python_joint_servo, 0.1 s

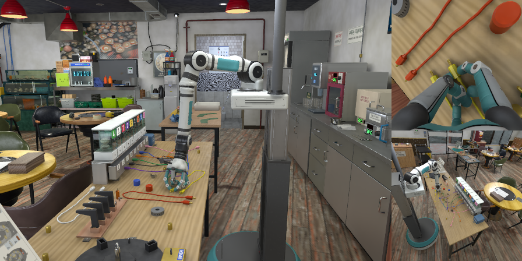R joints -36 74 101 136 27 7, 443 375 831, 14 49 -86, -24 -82 -52, 39, tips 0 28 100, 13 -3 143, 16 22 108, -16 22 109, -14 -3 143. Torso joints 919. Base. Camera 183 1751 1418, 10 -97 -21, -99 -11 -1
arm.servo_j([-0.624, 1.293, 1.755, 2.370, 0.473, 0.125])
arm.gripper.move(0.039)
arm.move_thumb(0.000, 0.028, 0.100)
arm.move_index(0.013, -0.003, 0.143)
arm.move_middle(0.016, 0.022, 0.108)
arm.move_ring(-0.016, 0.022, 0.109)
arm.move_little(-0.014, -0.003, 0.143)
torso.move(0.919)
base.move(0.000, 0.000, 0.000)

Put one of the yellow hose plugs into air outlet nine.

arm.servo_j([-0.625, 1.282, 1.765, 2.368, 0.468, 0.128])
arm.move_index(-0.001, 0.001, 0.135)
arm.move_little(0.001, 0.001, 0.135)
